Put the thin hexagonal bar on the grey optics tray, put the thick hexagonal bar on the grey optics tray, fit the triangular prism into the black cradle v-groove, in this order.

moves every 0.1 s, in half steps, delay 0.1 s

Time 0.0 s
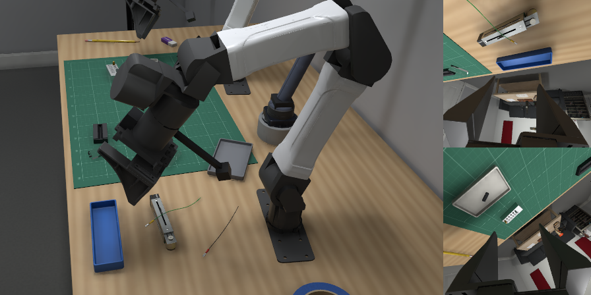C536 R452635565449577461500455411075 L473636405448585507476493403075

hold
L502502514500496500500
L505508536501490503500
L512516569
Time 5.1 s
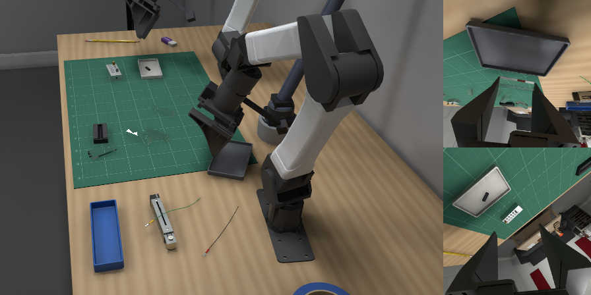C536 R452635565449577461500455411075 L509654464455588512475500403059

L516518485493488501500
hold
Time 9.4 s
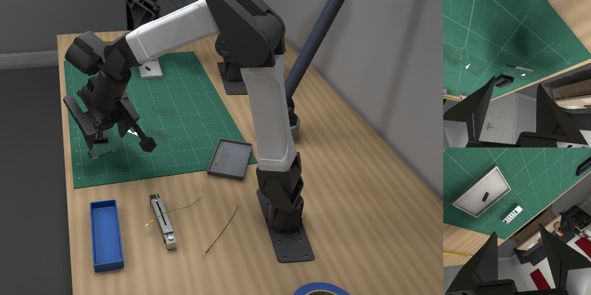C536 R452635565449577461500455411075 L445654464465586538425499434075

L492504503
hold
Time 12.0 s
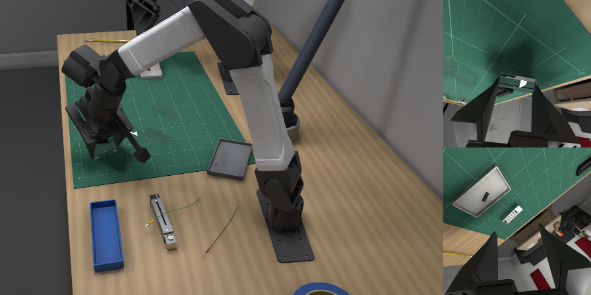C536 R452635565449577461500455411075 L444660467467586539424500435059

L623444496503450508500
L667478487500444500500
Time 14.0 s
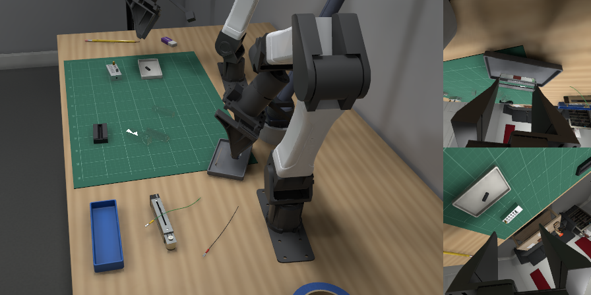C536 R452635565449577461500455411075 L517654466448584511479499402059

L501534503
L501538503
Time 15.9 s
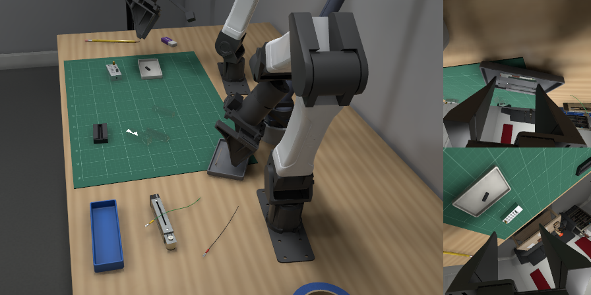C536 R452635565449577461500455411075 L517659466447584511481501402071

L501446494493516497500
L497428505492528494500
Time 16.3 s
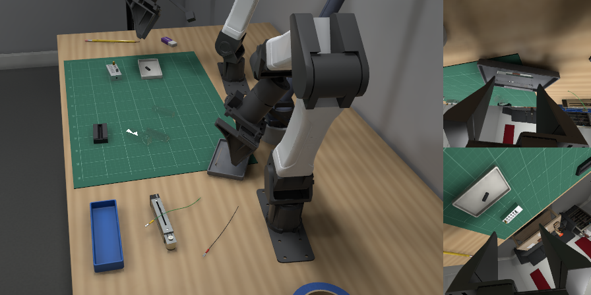C536 R452635565449577461500455411075 L517656465448585510478498402075

L458472529473554487500
L452494522465560486500
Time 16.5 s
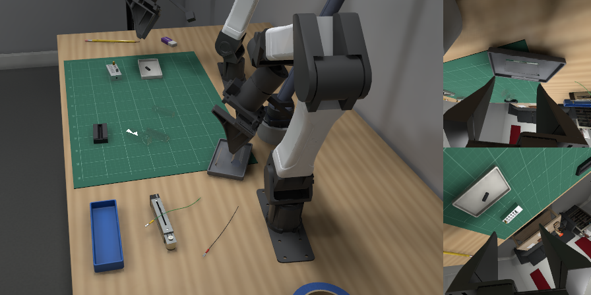C536 R452635565449577461500455411075 L516651468449585514472499404075

L454504518461566484500
L454502518462566482500
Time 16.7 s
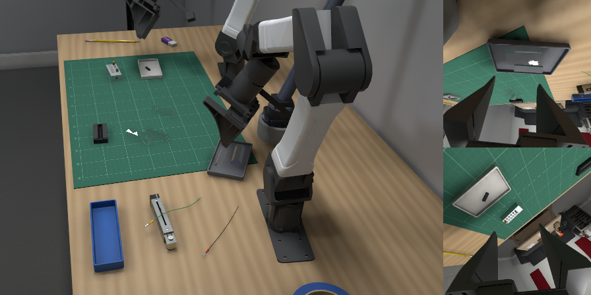C536 R452635565449577461500455411075 L512650469452587512464492407075

L455498521465568481500
L455496521465566479500
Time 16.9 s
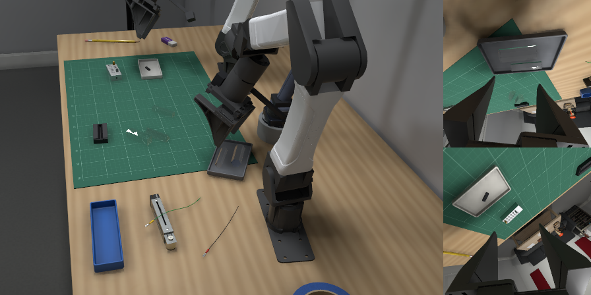C536 R452635565449577461500455411075 L509651469457590508453485413075

L454496518465568479500
L454498514464568479500
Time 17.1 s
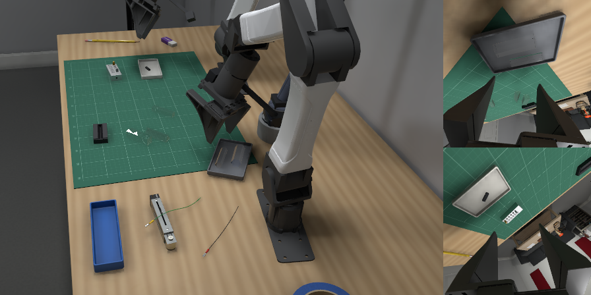C536 R452635565449577461500455411075 L506651471461592507442482421075

L455498512464568479500
L452498513464568479500
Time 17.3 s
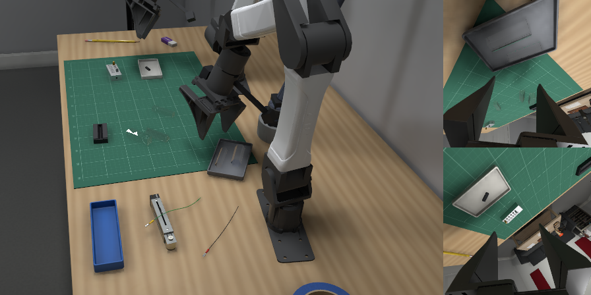C536 R452635565449577461500455411075 L503650473465593505432479430075

L454496514464566479500
L452496513464566479500
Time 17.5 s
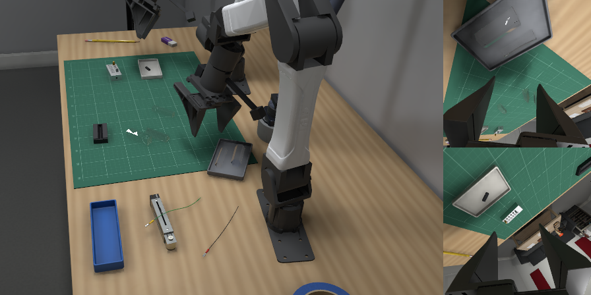C536 R452635565449577461500455411075 L500650474469595503423476441075

L452498513464566479500
L452498513463566480500
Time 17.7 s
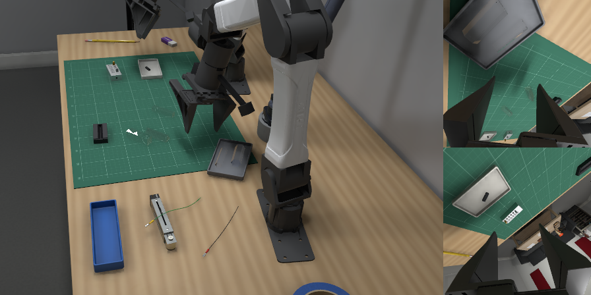C536 R452635565449577461500455411075 L496650475472596500415475453075

L447498510462564482500
L443496509459564483500
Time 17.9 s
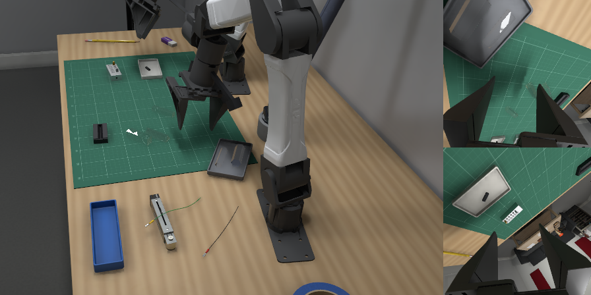C536 R452635565449577461500455411075 L493650477475597496409475465075

L443496509459564483500
L441496508459562483500
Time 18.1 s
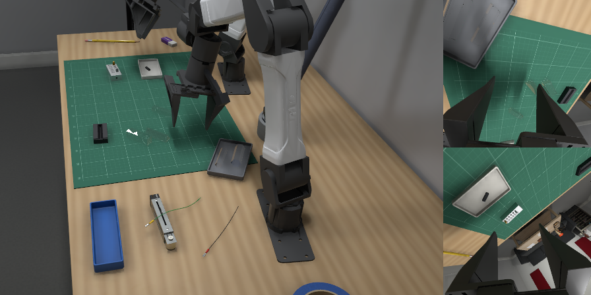C536 R452635565449577461500455411075 L490650479477597492405476479075

L443496509459562483500
L442496506459562483500
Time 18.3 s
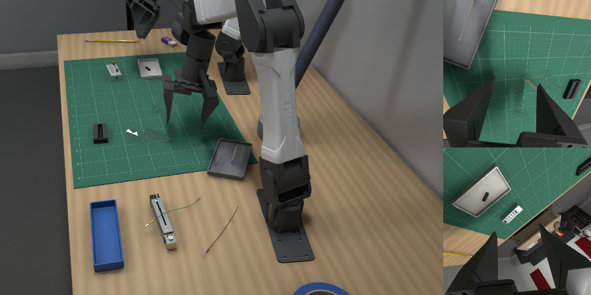C536 R452635565449577461500455411075 L486650480479597488403478492075

L441498508459564483500
L441500508459562483500
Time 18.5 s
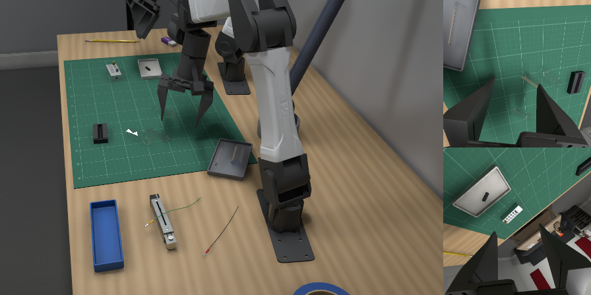C536 R452635565449577461500455411075 L483650482480597484402481505075

L441506512461560484500
L443512513463558485500
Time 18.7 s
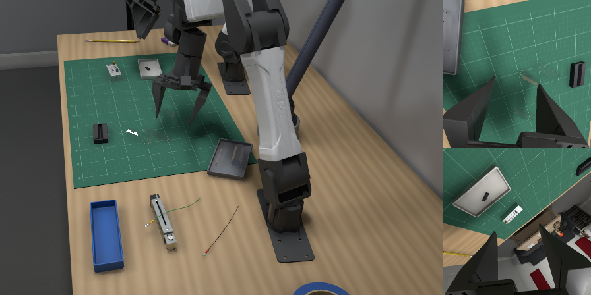C536 R452635565449577461500455411075 L480650483481596480403485519075

L450518512467550487500
L458522509472540489500
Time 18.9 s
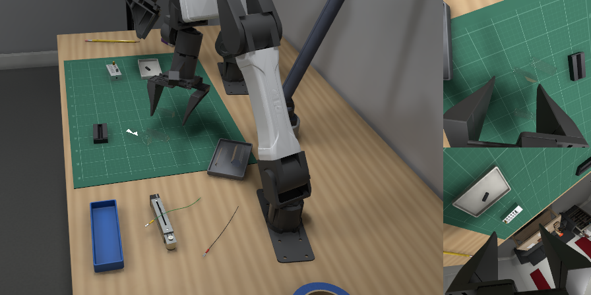C536 R452635565449577461500455411075 L476650486481595475406490533075

L467520504477530492500
L472518503484520497500
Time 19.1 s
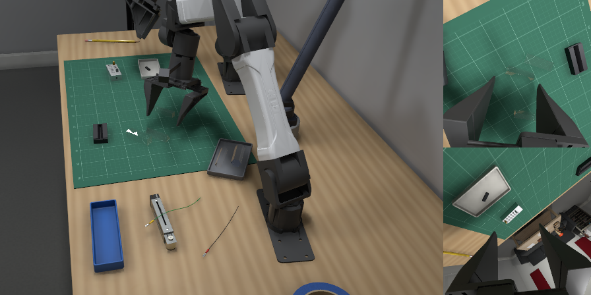C536 R452635565449577461500455411075 L474652487481594473409494540075

hold
L483506499
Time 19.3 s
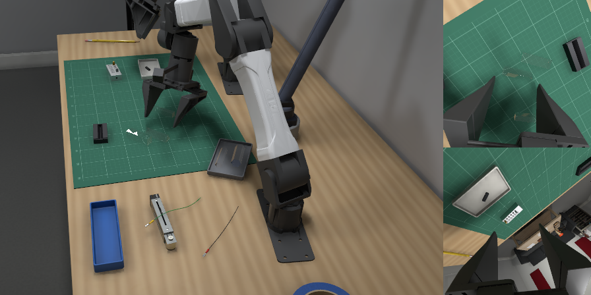C536 R452635565449577461500455411075 L473653487481594470411497545075

hold
hold
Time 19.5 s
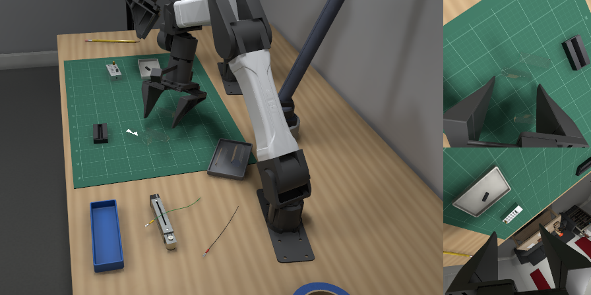C536 R452635565449577461500455411075 L472653487481593470412497547075

L489522495496504498500
L493540492495504496500
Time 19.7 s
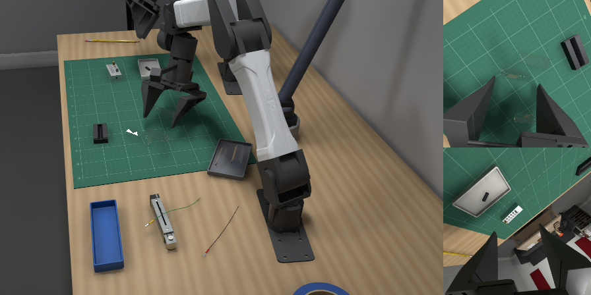C536 R452635565449577461500455411075 L472653488480593470412497548075

L493554488496504494500
L493564481494504493500
